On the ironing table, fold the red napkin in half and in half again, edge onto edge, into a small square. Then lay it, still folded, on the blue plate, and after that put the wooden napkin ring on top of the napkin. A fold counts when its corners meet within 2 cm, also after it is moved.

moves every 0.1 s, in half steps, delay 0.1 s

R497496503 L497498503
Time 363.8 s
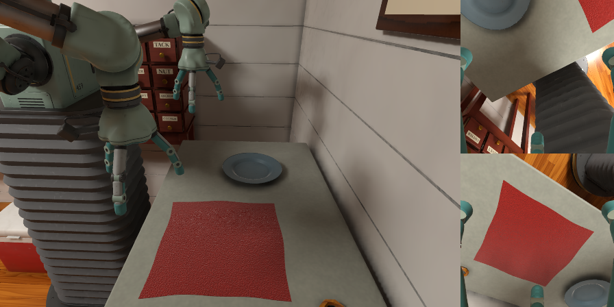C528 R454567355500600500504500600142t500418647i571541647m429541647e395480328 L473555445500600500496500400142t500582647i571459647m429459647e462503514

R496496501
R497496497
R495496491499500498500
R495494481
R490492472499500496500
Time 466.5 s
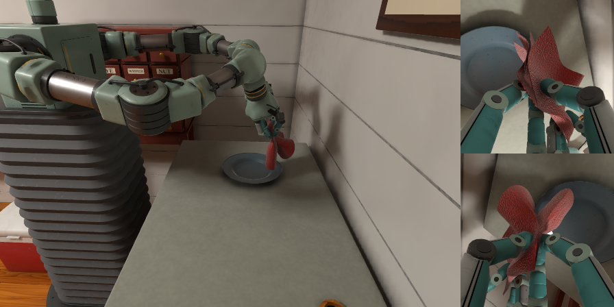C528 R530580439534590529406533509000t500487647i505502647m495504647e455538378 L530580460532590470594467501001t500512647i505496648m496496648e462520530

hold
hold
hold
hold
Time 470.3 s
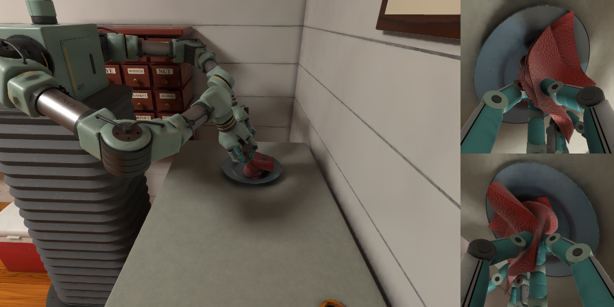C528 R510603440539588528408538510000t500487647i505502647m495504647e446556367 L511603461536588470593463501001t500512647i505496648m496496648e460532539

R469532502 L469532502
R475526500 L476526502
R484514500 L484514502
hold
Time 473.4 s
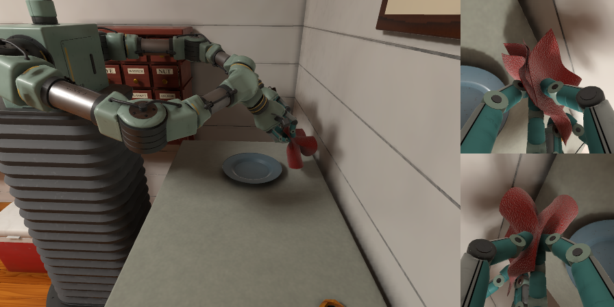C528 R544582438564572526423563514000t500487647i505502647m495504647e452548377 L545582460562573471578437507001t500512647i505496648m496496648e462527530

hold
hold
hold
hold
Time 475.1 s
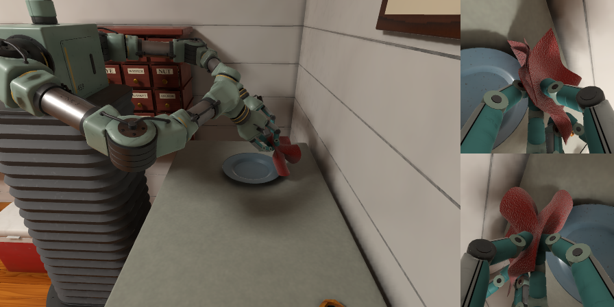C528 R530590439564572526424563514000t500487647i505502647m495504647e448555370 L531590460562573470577437507001t500512647i505496648m496496648e461531537

R442528501500500506500 L441526503500500506500e494512516
R443530503500498508500 L443530503500502506500
R445534502500498508500 L445532502500502508500
R447536502501498510500 L447534504501502510500
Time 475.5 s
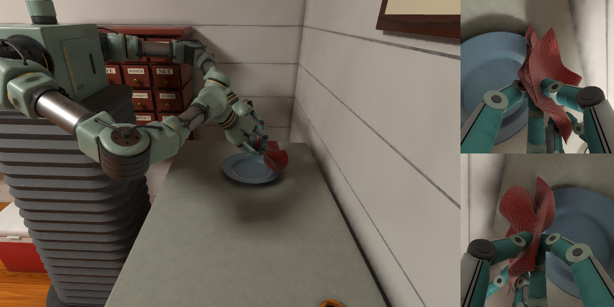C528 R521595439562574526421560513000t500487647i505502647m495504647e445558366 L522595460559575470579439506001t500512647i505496648m496496648e459533540

R449536501501498510500 L447536502501502510500
R449536503499498513500 L449538503501502512500
R451538501499498513500 L451538503501502512500
R453538502499498513500 L455538504502502514500
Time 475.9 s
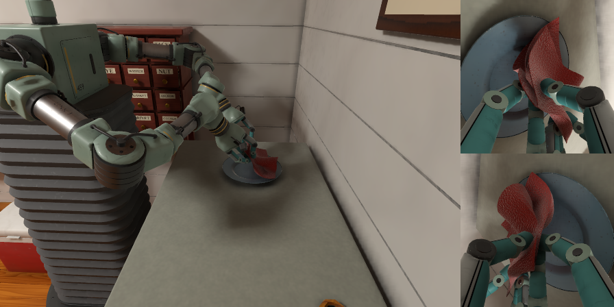C528 R513602439557578527418555512000t500487647i505502647m495504647e442561364 L513602461554578470583444505001t500512647i505496648m496496648e458536542

R459536501499498513500 L457536503501502512500
R465530501501498512500 L465528501501502510500
R473522501501498510500 L471522501500500508500
R482512501 L482512501500500506500e501504496
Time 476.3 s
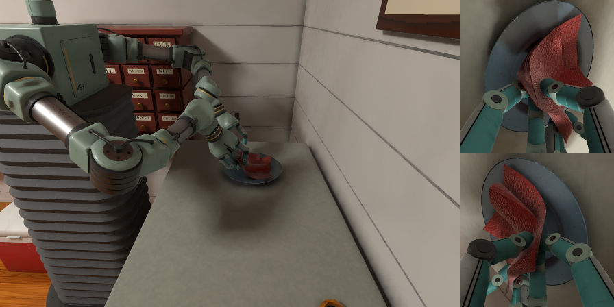C528 R506608440551582528414549512000t500487647i505502647m495504647e440564363 L507608461549582470587450504001t500512647i505496648m496496648e458539543

Le501498498
hold
hold
hold
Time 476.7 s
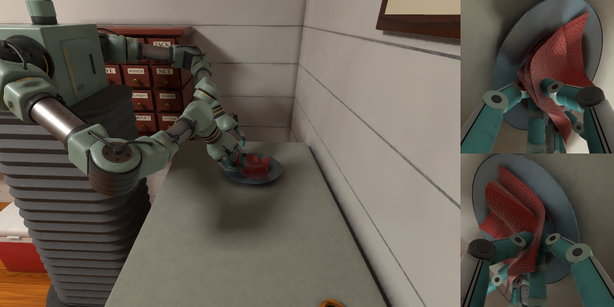C528 R505610440549583528413548511000t500487647i505502647m495504647e440565363 L505610461547583470588452504001t500512647i505496648m496496648e458539543

Li467520468m533521468
L498494501t500481488i477514479m523515479
L498492501t500500496i500501493m500502493
L498490501t500514500i517491499m482492499
L498490501t500517501i520490500m479490500
L496488501t500517502i519490502m478489502
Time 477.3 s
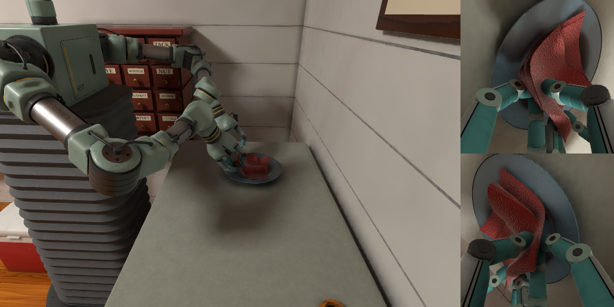C528 R505610440549583528413548511000t500487647i505502647m495504647e440565363 L505609461547583470588452504007t500515645i508495644m493495644e458538543

L489478505t500506500i509495501m490494501
L480464511i502499500m498498500
L476446517501500502500t500498500i499500500m502501500
L474436519501500504500
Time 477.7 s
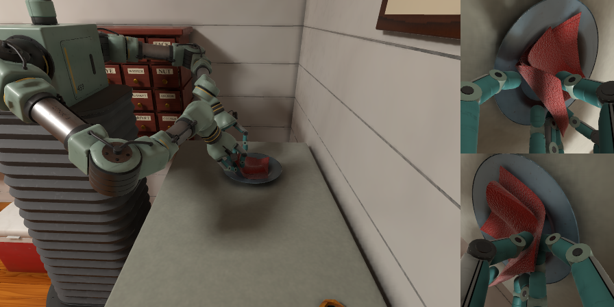C528 R505610440549583528413548511000t500487647i505502647m495504647e440565363 L504606462547583470588452504043t500530647i525486646m474485646e457537544

L488438516504502515500t500499500
L503446510507504527500
L522454504509504535500
L529460499510504537500
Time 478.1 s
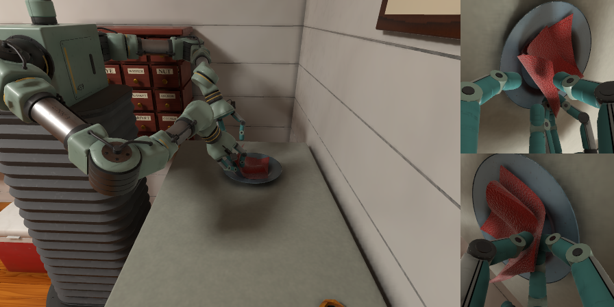C528 R504610440549583528413548511000t500487647i505502647m495504647e440565363 L502597465541587471591458502040t500528647i524486646m476486646e457529547

L528468497506504531500
L520474497505504526500
L510482497502502516500
hold
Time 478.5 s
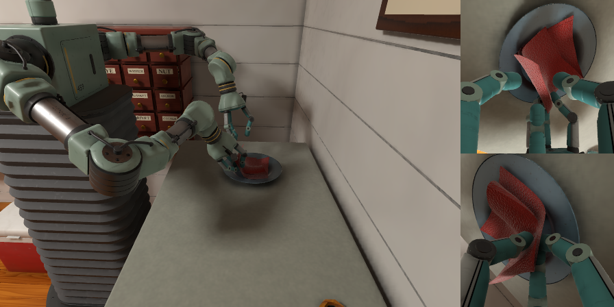C528 R505610440549583528413548511000t500487647i505502647m495504647e440565363 L507592465523594475597476499040t500528647i524486646m476486646e460523541

hold
hold
hold
L516500498501500504500t500495500i496502500m504502500
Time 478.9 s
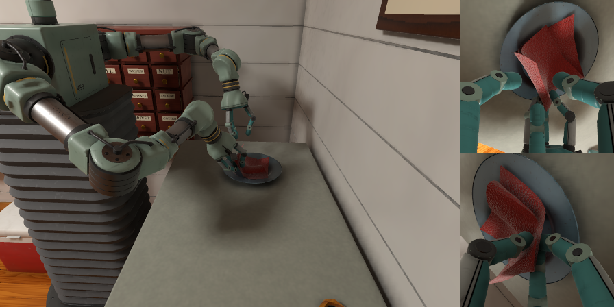C528 R505610440549583528413548511000t500487647i505502647m495504647e440565363 L507591464519595475598480498040t500528647i524486646m476486646e460522539

L534504495501502510500
L550506493502502514500t500495500i496502500m504502500
L556508491501502518500t500495500i496502500m504502500
L556510491501502518500t500495500i496502500m504502500
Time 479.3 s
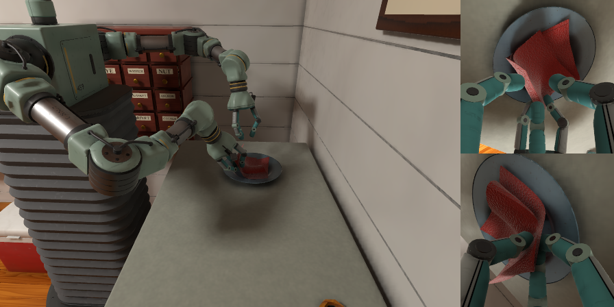C528 R505610440549583528413548511000t500487647i505502647m495504647e440565363 L513592464514596476599485497031t500523647i520488646m480488646e461523534

L551516490501502520500t500495500i496502500m504502500
L541526491500502516500t500495500i496503500m504502500
L530538490499500511500t500495500i496503500m504503500
L514550492498500507500t500495500i496503500m504503500
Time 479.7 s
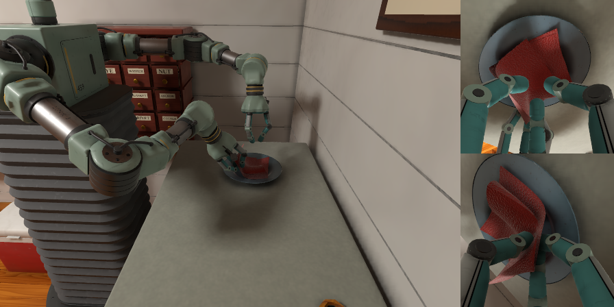C528 R505610440549583528413548511000t500487647i505502647m495504647e440565363 L521595462502597476600497496020t500517647i516491646m484491647e464526520

L503552495t500495500i496502500m504503500
L484550496497500503500t500496500i496502500m504502500
L468540498i496502500m504502500
L453528502t500497498i496502498m504502498
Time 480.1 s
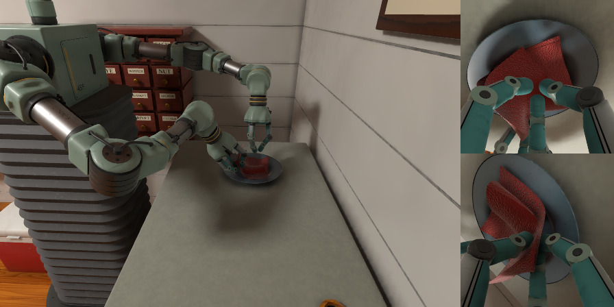C528 R505610440549583528413548511000t500487647i505502647m495504647e440565363 L522604460499597475600499496009t500511647i512493647m489494647e464532514

L443512505498500501500t500491496i490506494m511506494
L437504504t500498499i497502499m503502499
L435500505496500501500t500495498i493504497m507504497
L436502503t500497498i495503497m505503497
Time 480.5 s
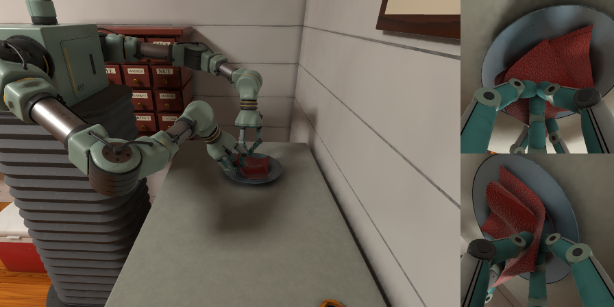C528 R505610440549583528413548511000t500487647i505502647m495504647e440565363 L513607461499596474600500496000t500508645i507496645m493496645e463534523

L436506503t500502501i502499501m498499501
L440510502i502499502
L447512504
L464508504
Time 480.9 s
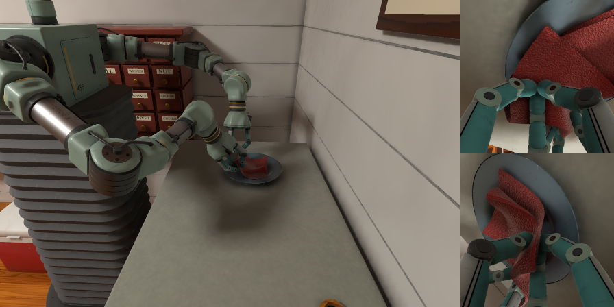C528 R505610440549583528413548511000t500487647i505502647m495504647e440565363 L503609461499596472600500496003t500509646i508495646m492496646e462534531

Lm500499501
L492498500
hold
hold
